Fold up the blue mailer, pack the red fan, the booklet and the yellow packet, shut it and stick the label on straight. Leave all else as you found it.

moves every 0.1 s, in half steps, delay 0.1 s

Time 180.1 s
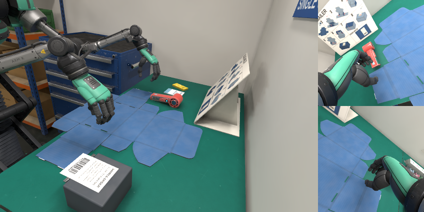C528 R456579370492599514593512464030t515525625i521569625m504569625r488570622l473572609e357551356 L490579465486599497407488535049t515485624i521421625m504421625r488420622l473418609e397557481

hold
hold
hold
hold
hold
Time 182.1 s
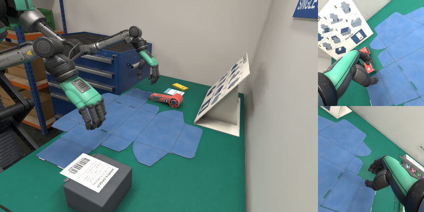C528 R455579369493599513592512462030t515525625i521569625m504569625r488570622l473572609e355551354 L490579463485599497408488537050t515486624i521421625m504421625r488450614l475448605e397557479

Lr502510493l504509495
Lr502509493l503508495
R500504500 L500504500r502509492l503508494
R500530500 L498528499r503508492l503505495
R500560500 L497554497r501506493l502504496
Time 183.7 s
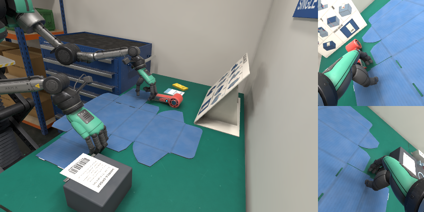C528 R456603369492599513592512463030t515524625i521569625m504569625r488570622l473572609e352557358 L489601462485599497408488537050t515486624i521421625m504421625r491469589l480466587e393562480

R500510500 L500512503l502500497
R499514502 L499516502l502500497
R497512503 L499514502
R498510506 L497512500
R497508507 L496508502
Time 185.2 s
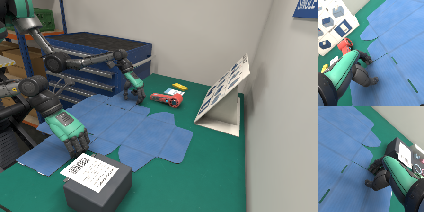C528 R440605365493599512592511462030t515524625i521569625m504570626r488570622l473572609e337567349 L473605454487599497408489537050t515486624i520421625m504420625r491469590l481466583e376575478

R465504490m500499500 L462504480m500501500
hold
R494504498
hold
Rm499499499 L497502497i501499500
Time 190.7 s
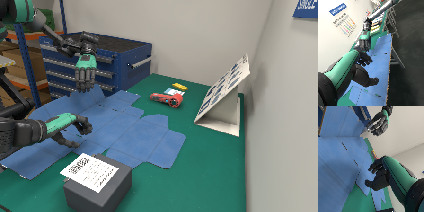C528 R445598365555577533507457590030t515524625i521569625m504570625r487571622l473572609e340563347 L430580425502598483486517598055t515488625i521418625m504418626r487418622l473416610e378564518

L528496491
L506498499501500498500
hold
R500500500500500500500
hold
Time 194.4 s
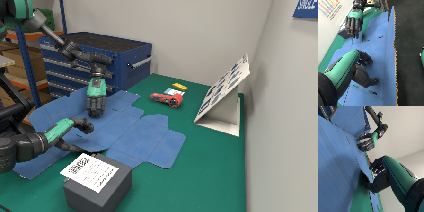C528 R447601369562567540499450586045t515517625i521576625m504576625r488577622l473579609e344562351 L437604424494600500486499599054t515488624i521418626m504419625r487418622l473416610e382566508

Lm500497503
hold
R503496503498500506500i500495500m500495500r500495500l500496500
R505490507496502515500t500501499 Li500498499
R505484509495504522500m500495500r500495500 Lm500496503
R505482509493504525500i500495500m500495500r500495500l500496500 Li500500499
R504482508493504525500t500501500m500495500r500495500l500496500 Li500502500m500495503
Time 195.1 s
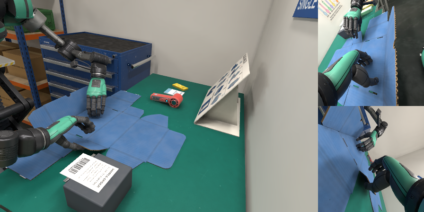C528 R447599370555575537506452588040t515516624i521572625m504571625r488572622l473575609e344561350 L437604424495600500486499599055t515488624i521416625m504419625r487418622l473416610e382566508

R505482509493504525500i500495500m500495500r500495500l500496500
R507484511488506524500i500495500m500495500r500495500l500496500
R507488513481508521500i500495500m500495500r500495500l500495500 Li500501500m500494503
R509490515475508516500i500495500m500495500r500495500l500495500e502490488
R510492516472508516500i500495500m500495500r500495500l500495500e506486489
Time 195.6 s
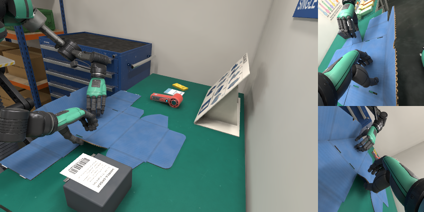C528 R448596373540588525519466592034t515515625i521564625m504563625r488564622l473568609e345559349 L437604424495600500486499599054t515488624i521418625m504419625r487418622l473416610e382566508

R510494516472510516500i500495500m500495500r500495500l500494500 Lm500494503
R511494519472510516500i500495500m500495500r500495500l500494500 Lm500493503
R511494519471508517500i500495500m500495500r500495500l500494500
R512494517471508517500t500501500i500495500m500495500r500495500l500494500
R508496512477506512500i500495500m500495500r500495500l500494500
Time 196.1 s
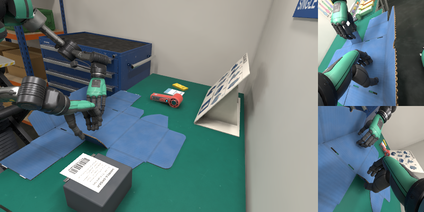C528 R449594376527596498530494595026t515515625i521556626m504556625r488557622l472559610e350554349 L437604424495600500486499599054t515488624i521418625m504419625r487418622l473416610e382566508

R505498507488504506500i500495500m500495500r500495500l500494500
Rt500513499i500497499m500499499r500495500l500495500
Rt501524495i499493496m501498497 Lm500493503
Rt502534490i499489493m501496496
Rt503529490i499489494m501495497 Lm500492504
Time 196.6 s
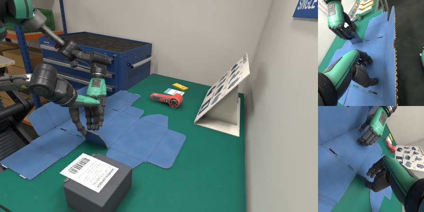C528 R450594377524597490532502595005t515529623i520548623m504551623r488550622l472552610e352552350 L437604424495600500486499599054t515488624i521418625m504419625r487418622l473416610e382566509

Rt502518495i500490497m500494499r500498500l500498500
Ri499487495m500495499r500497500l500497500
Rt502517494i499484494m500493498
Rt502522491i496484493 L497522503m499491503
Rt501524490i495486493m500496499
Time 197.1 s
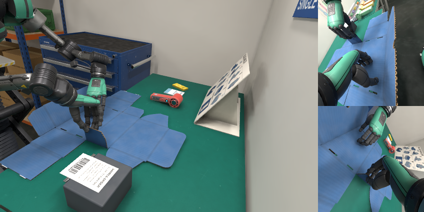C528 R450594377524597490532502595000t516533623i522546624m504546623r488547622l472549610e352552350 L437604424495600500485499599054t515488624i521418625m504419626r487418622l473416610e382566509

Rt502527489i498483491m501493498
R500504500
R488504506497498500500
R477502510494498501500
R469504513493498499500
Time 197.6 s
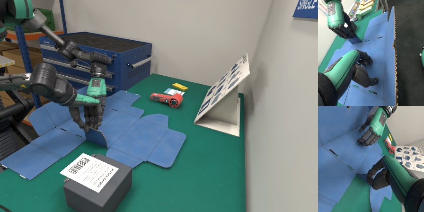C528 R448593378525596489532503595000t515533623i520546624m507545624r488546622l472549610e350554348 L436604424495600500486499599054t515488624i521418625m504419626r487418622l473416610e382566509

R467508515492500501500 Lm500490502
R466512517492500501500 L497522503
R466518517492498501500t505528489m498493496
R466522517490498497500
R470528515487498497500 Lm499490503
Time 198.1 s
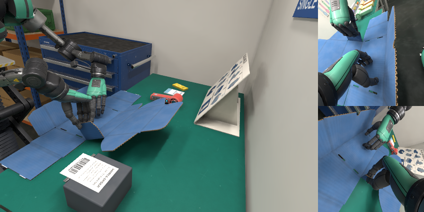C528 R441594381527594482531510595000t514533623i520546624m507545624r488546622l472549610e343558345 L436604424495600500486499599054t515488624i521418625m504418625r487418622l473416610e382566509

R472532513485498496500
R476538511485498493500t506529488i498485492
R478542508488498493500
R482540506491498495500 Lm500490503
R492530501
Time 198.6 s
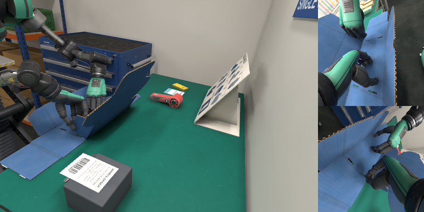C528 R434599384535589471531518593000t516532624i521545624m507544624r488546622l472549610e337563343 L436604424495600500485499599055t515488624i521418625m503418625r487418622l473416610e382566509

hold
hold
Rm499500500 Lm501491503
Ri497486493m502507501
Rm502508502
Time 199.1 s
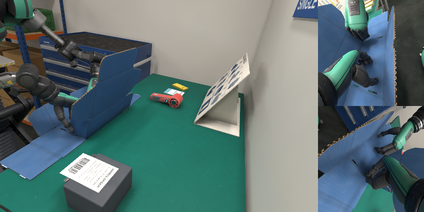C528 R433601385536589470530519593000t517533624i522546624m507546624r488546622l472549610e336563343 L436604424495600500485499599055t515488624i521418625m504418625r487418622l473416610e382566509

Ri497484492m504512506
R504510498499500502500t503526489i497482491m503512505
Rm503512504
Rm502509502
Rm502510501
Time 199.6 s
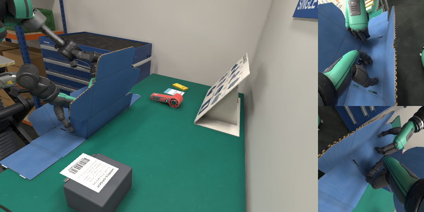C528 R433601385535589470530520593006t517534623i521546624m512564630r488546622l472549610e336563343 L436604424495600500485499599054t515488624i521418625m504418625r487418622l473416610e382566509

Rm502509501
hold
hold
R506514499499504502500
R504518501499510502500
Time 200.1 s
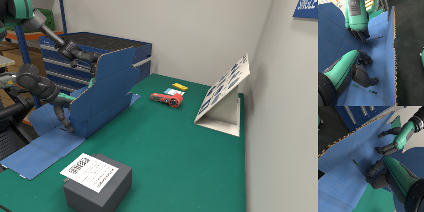C528 R433601385535589469531520593010t517534623i521546624m514573631r488546622l472549610e336563344 L436604424495600500485499599054t515488624i521418625m504418625r487418622l473416610e382566509

R503522500496512502500
R503524500496512502500
R502524501496512502500
R502524501496512502500i498484492m502510500
R501528498495512503500m502511501 Lm500492503
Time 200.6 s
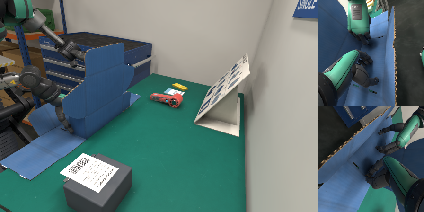C528 R433603386532588464541522588009t517534623i521546624m513570630r488546622l472549610e336565345 L436604425495600500485499599055t515488624i521418625m504417625r487418622l473416610e382566509

R500530497495512503500m502514502 L502518501502500507500
R500530497496508505500m502514502 L520494503486494512500
Rm502513502 L542468508463488517500m500492503
R499528494498502506500 L558444511451484517500m500498501
L559438516449482518500m500506498
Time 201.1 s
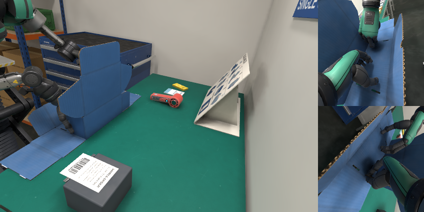C528 R433604386530587461546523586008t517534623i521547624m511568627r488547622l472549610e336566346 L443598425487597478478519596058t515488624i521418625m504410628r487418622l473416610e381567509

L550462537463474527500m500508497
L542490559480466538500
L538504571489462542500
L538504571491460544500
L538504571491460544500
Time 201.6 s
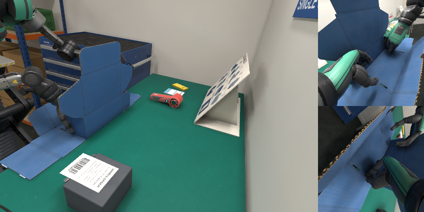C528 R433604386530587461546523586009t516534623i521547624m512569627r488547622l472549610e336566346 L452592438471583452445526579055t515488624i521418625m504418625r488418622l473416610e379566513

L537504568491460544500
L536502567490460541500
L536500564490460541500
L540502553491464537500
L546504535491468531500
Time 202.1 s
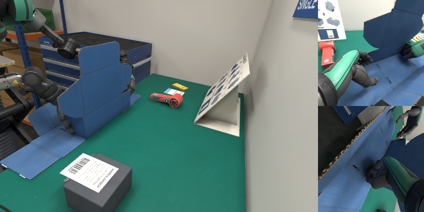C528 R433604386530587461546523586009t517534623i521547624m511569627r488547622l472549610e336566346 L461592454463565434415506553055t515488624i521418625m504418625r487418622l473416610e378565517

L555504505489474520500
L554504477492482509500
L519504454497490500500
L477502446502496494500
L446502465510498485500
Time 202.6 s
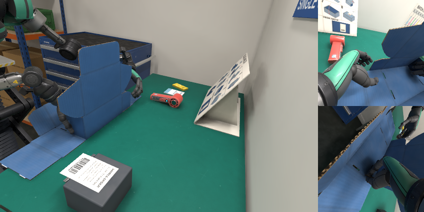C528 R433604386530587461546523586008t517534623i521547624m511569627r488547622l472549610e336566346 L467592449468559426408501540055t515488624i521418625m504418625r487418622l473416610e379566513

L437500486516498477500
L435500489523496468500
L436500474528496461500
L443502456529494454500i500503500
L453504444528494453500
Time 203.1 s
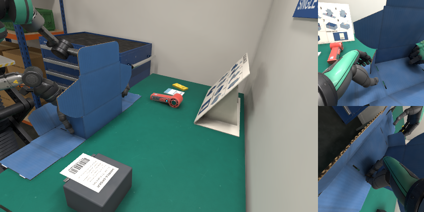C528 R433604387530587461546523586008t517534623i521547624m511568627r488547622l472549610e336566346 L452593444493579440410521538055t515488624i521417625m504418625r487418622l473416610e362568525

L467506432523492452500
L484506428523490452500
L498508432521488458500
L509506441519486464500i501500501
L516506454514488473500
